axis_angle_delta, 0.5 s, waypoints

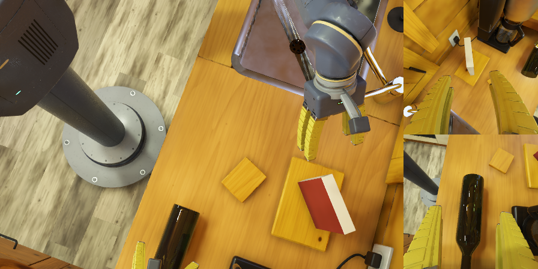R 565 -177 104, -12 52 -84, 96 27 3, 105. L 694 216 295, 49 -35 -80, -58 -81 0, 76. Camera 545 -32 1002, -9 16 -98, 81 58 2

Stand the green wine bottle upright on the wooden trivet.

right position: 0.0 1.2 -8.2; rotation: -0.73 -0.08 0.68 0.5; gripper: 10.5
left position: 0.0 0.0 0.0; gripper: 7.5
